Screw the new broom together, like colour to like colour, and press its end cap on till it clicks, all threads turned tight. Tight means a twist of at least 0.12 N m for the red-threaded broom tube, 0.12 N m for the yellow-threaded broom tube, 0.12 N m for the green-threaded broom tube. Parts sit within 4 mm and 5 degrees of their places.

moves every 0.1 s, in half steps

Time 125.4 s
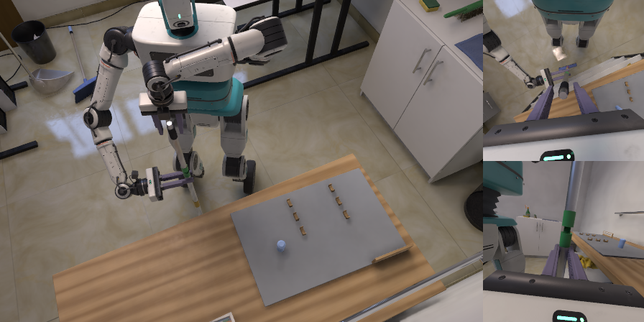C561 R447817410597500524524500403020e357778454 L441739409495600506598504520051e515663429

L503506500495404488500e486496504
L500504500494426492500
L500502500495450496500
L500500500497474497500
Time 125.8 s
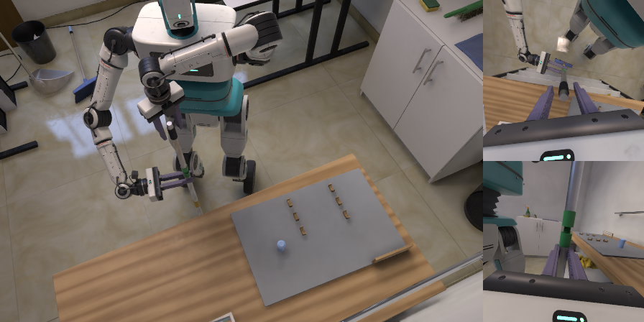C561 R447817410597500524524500403020e357778454 L441739409500600500574500567051e512661431

hold
hold
hold
L502500501502500501460
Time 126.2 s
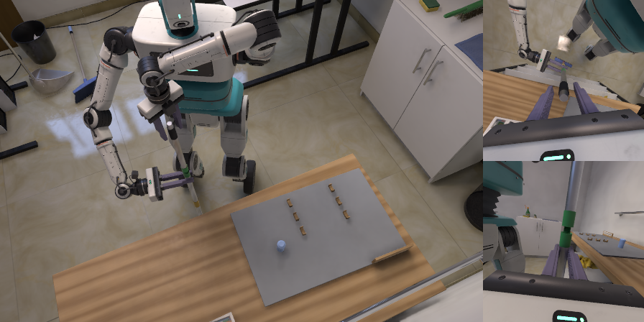C561 R447817410597500524524500403020e357778454 L441740409500600500569500572051e511660432

L500500500502500501460
L500500500500500500460
L500500500498500499461
hold
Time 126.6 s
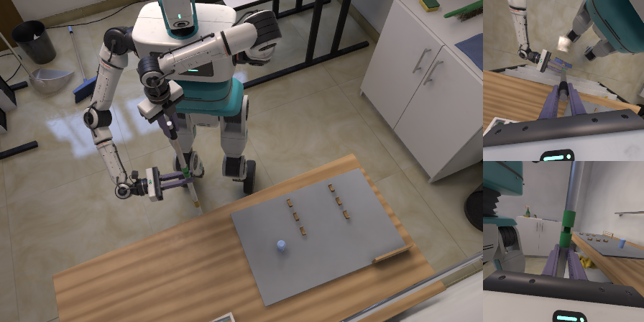C561 R447817410597500524524500403020e357778454 L441740409500600500569500572023e512661431

hold
L502500501500522500500
L502500501500570500500
L502500501500604500500
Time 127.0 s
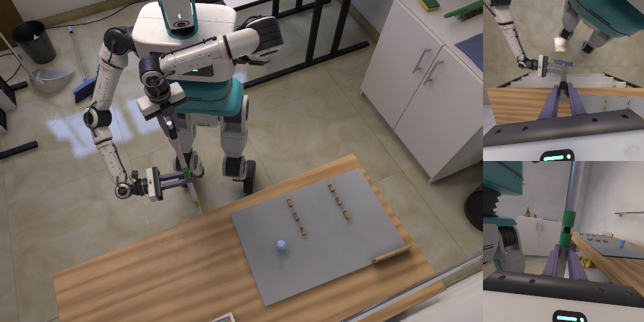C561 R447817410597500524524500403020e357778454 L441739409500600500585500553023e513663429

L501500498501614498500e510534464
L503500500501616498500
L503502500501618498500e505534470
L503502500501618498500
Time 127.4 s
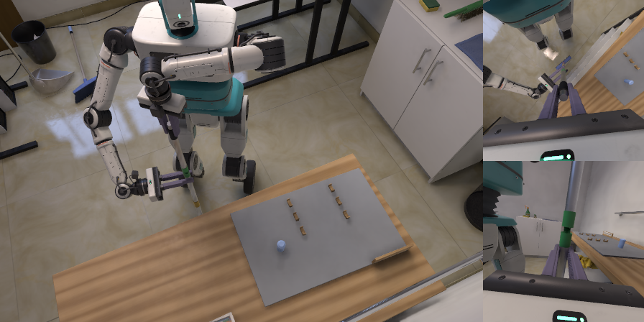C561 R447817410597500524524500403020e357778454 L441740409500600500595500468023e516671421

L503500500500616497500e501532474
L503500500500616497500
L501500498500618497500e497530479
L503502497500618497500
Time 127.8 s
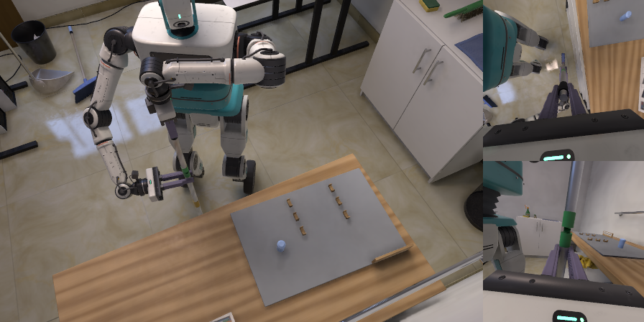C561 R447817410597500524524500403020e357778454 L442740408500600500524500403023e516678416

L501500498500616497500e495528482
L501500498500616497500
L500500500498618499500e492526485
L498502499498618499500
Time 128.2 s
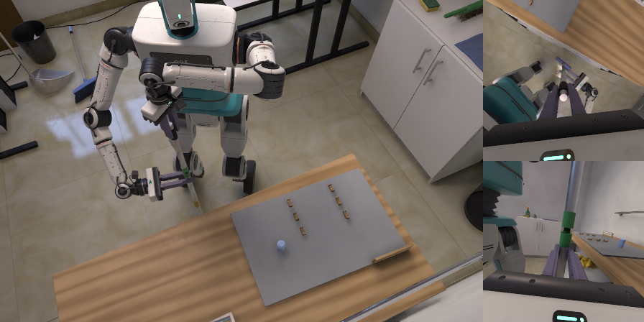C561 R447817410597500524524500403020e357778454 L442740408500600500449500414023e516685411

L498500499498616499500
L498500499498616499500e492524488
L500500500498618499500e496502499
L500500500498618499500e497500500
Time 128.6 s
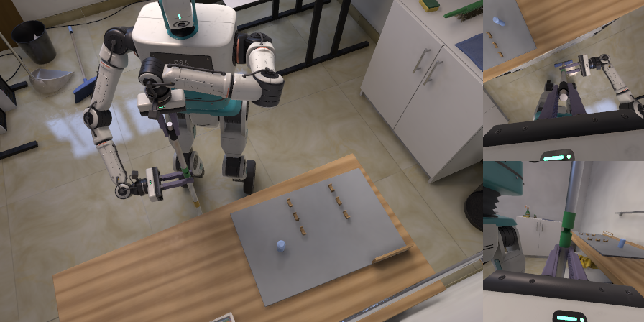C561 R447817410597500524524500403020e357778454 L441740408500600500401500486023e515690409

L500500500498618499500e497494503
L498500499498618499500e497498500
L499500502498616499500
L499502502498616499500e491522489
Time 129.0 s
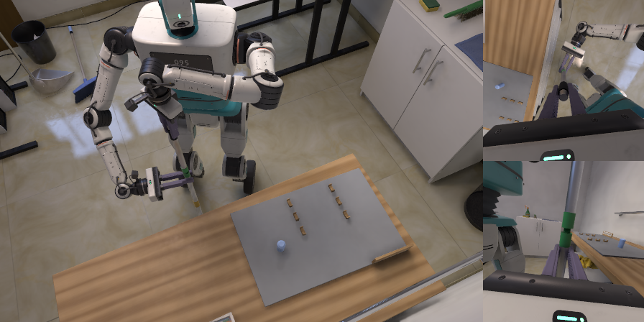C561 R447817410597500524524500403020e357778454 L441740408499600500435500576023e514692408

L500502500498618499500
L500500500498596499500
L500500500498548499500
hold
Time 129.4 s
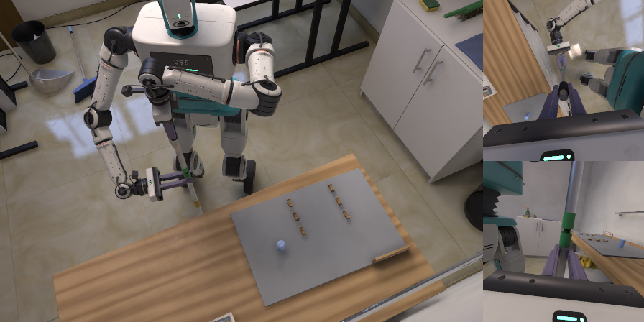C561 R447817410597500524524500403020e357778454 L441740408499600500484500599023e513696406

hold
L500500500498500499515
hold
hold
hold
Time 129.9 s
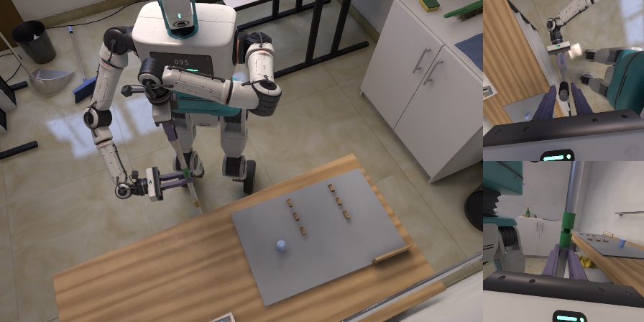C561 R447817410597500524524500403020e357778454 L441740408500600500484500599038e513696406

L502500501498494499500
L502500501500456500500e505484507
L502500501501410498500e508470512
L502498501501388498500e510450522
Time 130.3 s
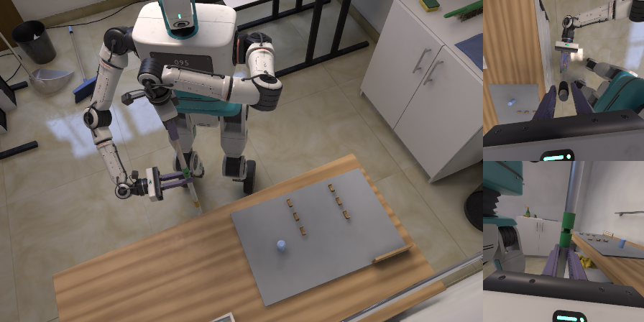C561 R447817410597500524524500403020e357778454 L441741408501600500443500582038e513693408

L499498502500384500500
L500500500500382500500e508464518
L502502501500382500500
L502500501500382500500e505468518
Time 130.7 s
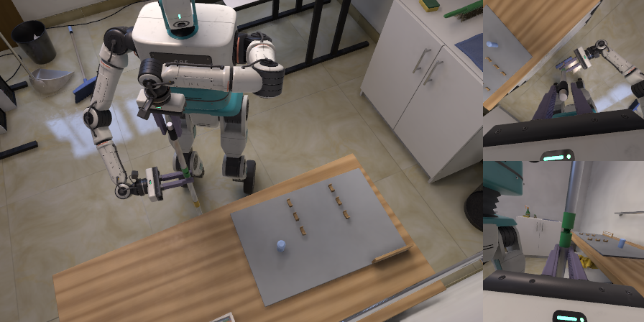C561 R447817410597500524524500403020e357778454 L441741409500600501400500506038e515684412

L500500503501384498500
L500498500501384498500e503470518
L500500500500384500500
L502500501500382500500
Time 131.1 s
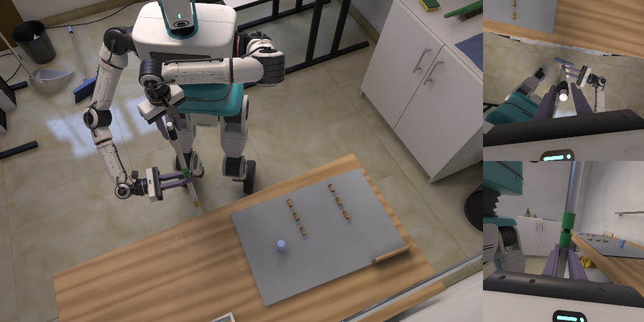C561 R447817410597500524524500403020e357778454 L441740409500600501425501434038e516677416

L500500503500382500500
L500498500500384500500e499470523
L500498500501384498500
L500500500501382498500e494464532
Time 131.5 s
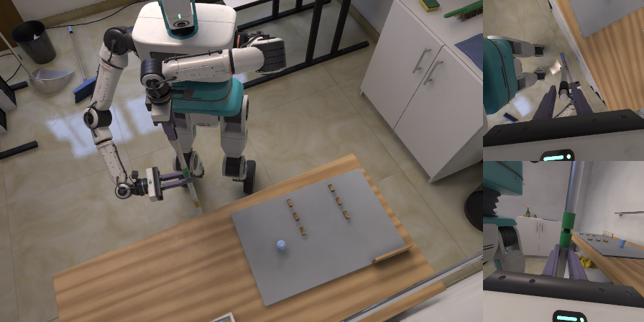C561 R447817410597500524524500403020e357778454 L441740409499600501504501400038e516671421

L498500499500382500500
L500498500500384500500e491464535
L500500500500384500500
L500500500500384500500e484466537
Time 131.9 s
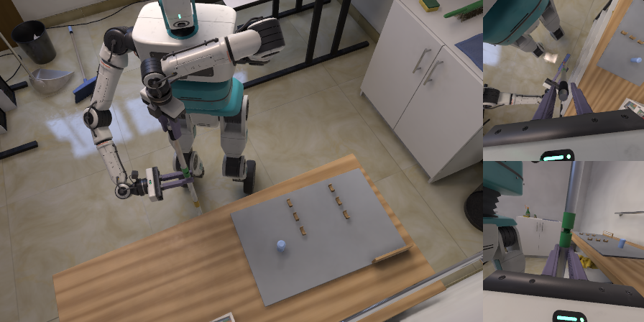C561 R447817410597500524524500403020e357778454 L441740409499600500587501450038e514663428

L500500500501384498500e490480523
L500500500500384500500e496494507
L500500500500382500500e499498502
L502500501500382500500e499498502
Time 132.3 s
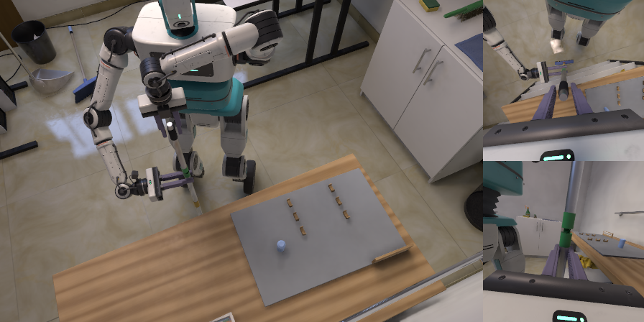C561 R447817410597500524524500403020e357778454 L441740408499600499597501525038e512661432

L502500501500388500500e498502499
L500500500500428500500
L500500500500474500500
hold
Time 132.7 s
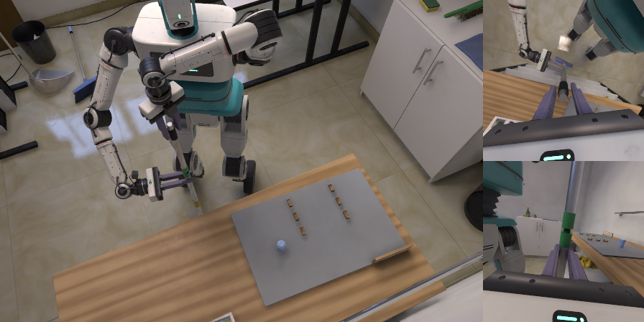C561 R447817410597500524524500403020e357778454 L441740409500600499569501572038e512660432

hold
L500500500500500500462
hold
hold
hold
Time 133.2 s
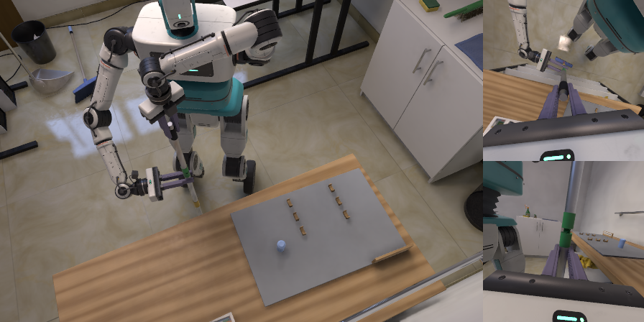C561 R447817410597500524524500403020e356778454 L441740409500600499569501572023e512660432

hold
hold
L500500500500524500500
L500500500500570500500
L502500501500604500500e515532465
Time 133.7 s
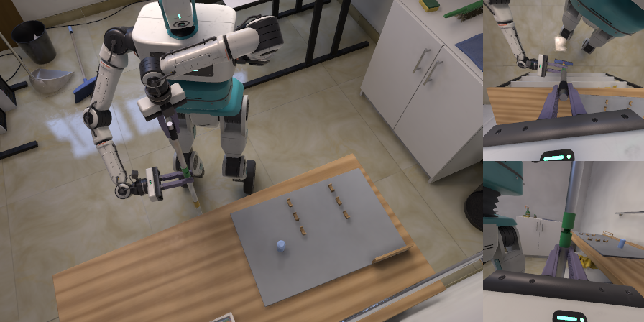C561 R447817410597500524524500403020e356778454 L441740409500600499585501553023e513663429

L502500501500616500500
L502500501501616498500e510534467
L501500498500616497500
L501500498500618497500e505532470
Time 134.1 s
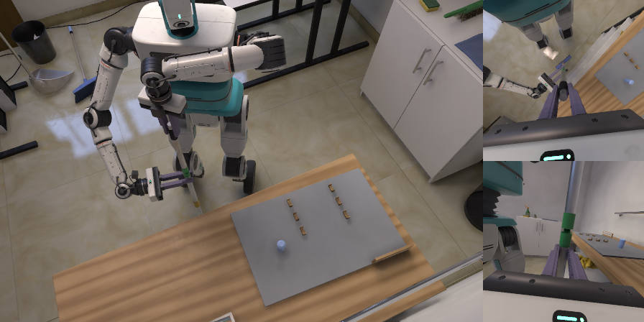C561 R447817410597500524524500403020e356778454 L441741409499600499595500468023e516670422

L503502500500618497500
L503502500500616497500e501532477
L503500500500616497500
L501500498497616497500e496530480
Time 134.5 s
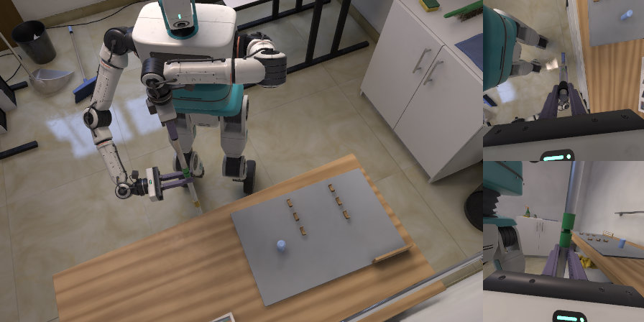C561 R447817410597500524524500403020e356778454 L442741408499600500524500403023e517678416

L501500498497618497500
L501500498497618497500e493526483
L501500498497616497500
L498500499497616497500e492524485
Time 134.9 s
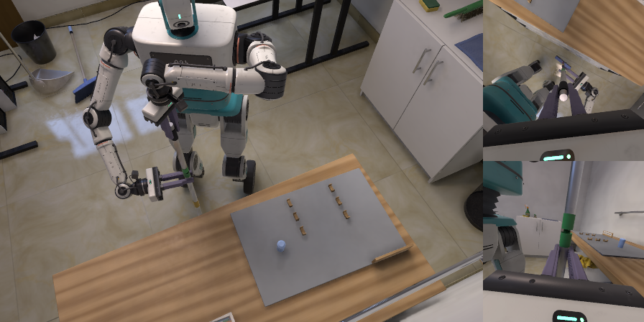C561 R447817410597500524524500403020e356778454 L442741408499600500449499414023e517685411

L498500499497618497500
L498500499496618499500e492524488
L501502498496618499500
L500500500497616500500e497506497
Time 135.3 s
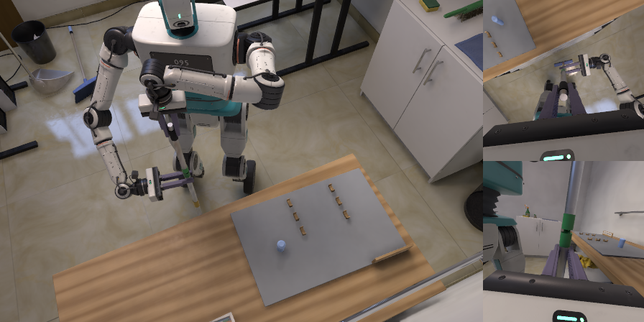C561 R447817410597500524524500403020e357778454 L441741408499600500400499497023e515692408

L498500499497616500500e499498502
L498500499497618500500e500494503
L500500500497618500500e499498502
L500500500497616500500
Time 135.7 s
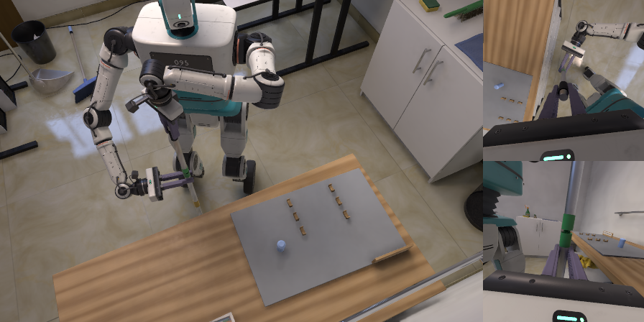C561 R447817410597500524524500403020e356778454 L441741408499600500435499576023e515691409

L499500502497618500500e494520492
L497500500497596500500
L500500500497548500500
hold
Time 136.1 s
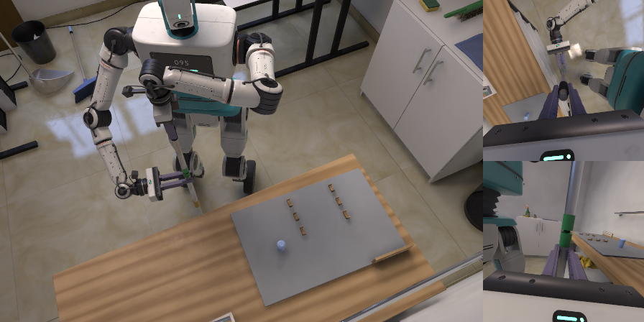C561 R447817410597500524524500403020e356778454 L441741408499600500484500599023e514695407

hold
hold
L498500499497500500515
hold
hold
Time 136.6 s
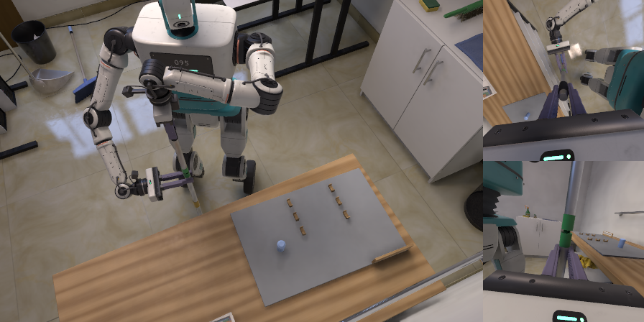C561 R447817410597500524524500403020e356778454 L441741408499600500484500599023e514695407

hold
hold
hold
L500500500500496500500
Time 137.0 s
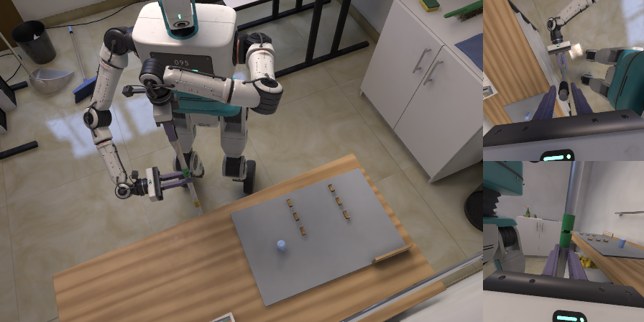C561 R447817410597500524524500403020e356778454 L441741408499600499484501599038e514695407

L500500500500460500500
L502500501500414500500e503478508
L502498501501390498500
L502498501503384500500e504472511
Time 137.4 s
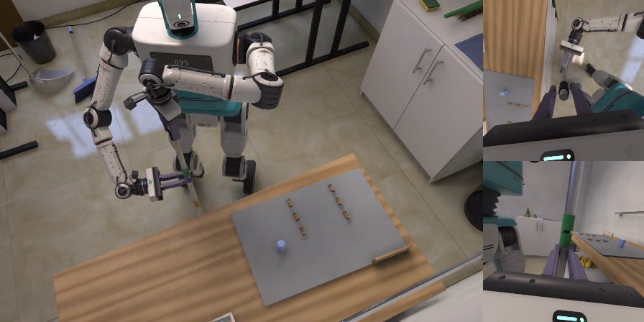C561 R447817410597500524524500403020e357778454 L441741408500600499436501576038e514691408

L499500502500382500500
L500500500500382500500e504470514
L500500500501384498500
L500498500501382498500e504470517
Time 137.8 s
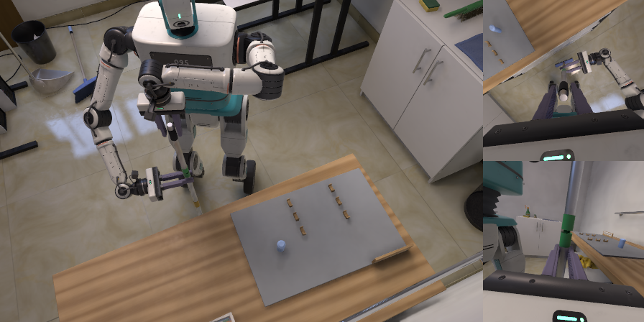C561 R447817410597500524524500403020e357778454 L441741408501600501401501486038e515685411

L499500502500382500500
L500500500500384500500e504470520
L500500500500384500500
L500498500500382500500e500468521
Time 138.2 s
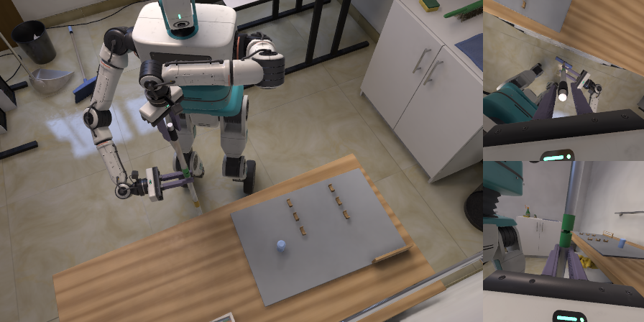C561 R447817410597500524524500403020e356778454 L441741408500600501439501420038e516679415

L500498500501384498500
L500500500501384498500e497466524
L500500500501382498500
L500500503500384500500e495464530
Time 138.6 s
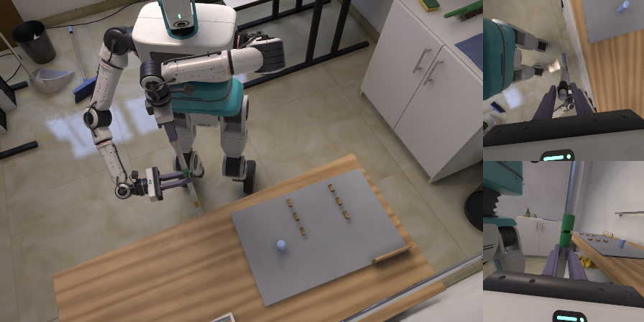C561 R447817410597500524524500403020e357778454 L441741408499600502535502406038e515672420

L499500502500384500500
L500498500501382498500e490464533
L500498500501382498500
L500500500498384499500
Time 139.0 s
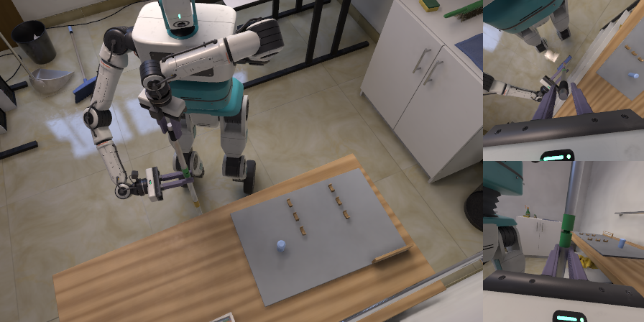C561 R447817410597500524524500403020e357778454 L441741408499600501595501468038e513664428

L500500500500384500500
L500500500500384500500e496492510
L500500500501384498500e500504497
L500500500501386498500e501504496
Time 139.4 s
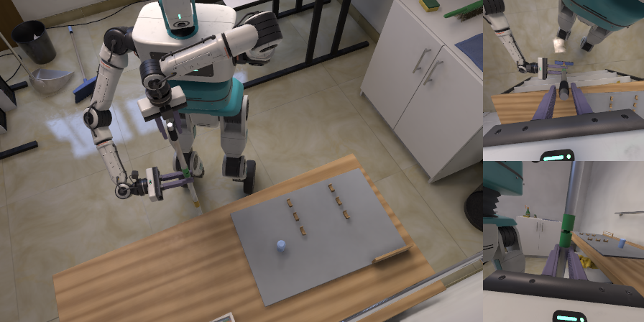C561 R447817410597500524524500403020e357778454 L441741408499600501584500553038e512661431

L500500500500422500500e502504494
L500500500500470500500
hold
hold
L500500500500500500462
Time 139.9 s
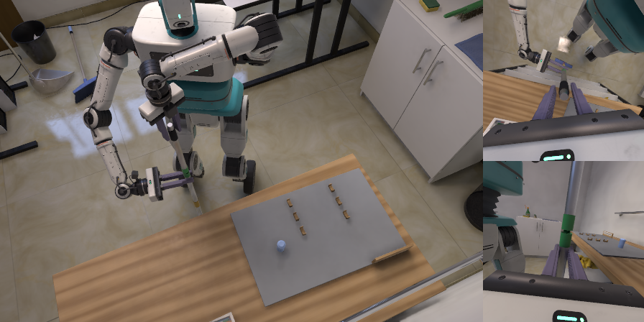C561 R447817410597500524524500403020e357778454 L441741408499600501569500572038e512662430

hold
hold
hold
hold
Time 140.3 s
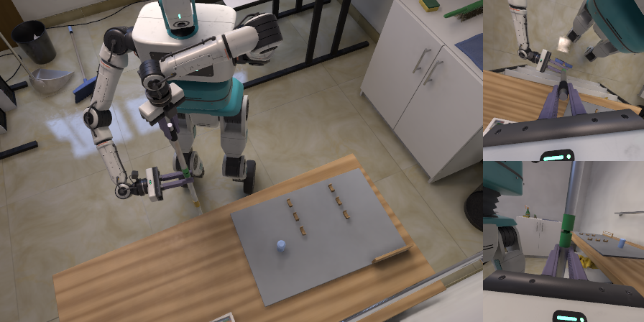C561 R447817410597500524524500403020e357778454 L441741408499600501569500572023e512662430

L499500502
L499500502499504502500
L500500500499542502500
L500500500499588502500e514526472
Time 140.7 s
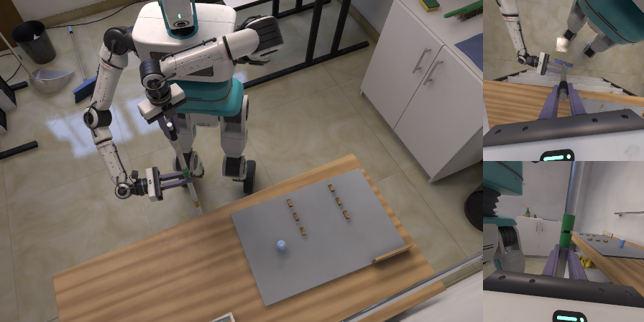C561 R447817410597500524524500403020e357778454 L441741408500600500584500555023e513663429

L501500498499610502500
L500500500499616502500e513534466
L500500500499616502500
L500502500499616502500e509534471
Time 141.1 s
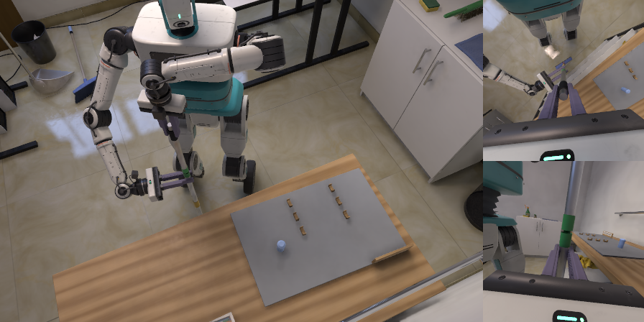C561 R447817410597500524524500403020e357778454 L441741408500600500596500471023e515670421

L500502500500618503500
L500500500500618503500e505532476
L500500500499616502500
L499500502499616502500
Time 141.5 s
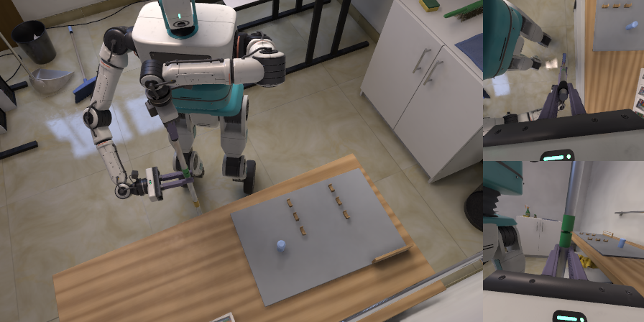C561 R447817410597500524524500403020e357778454 L441741408500600500537501407023e516678416

L500500500500618503500e501532480
L498500499500618503500
L500500500500616503500
L499500502499616502500e498530485
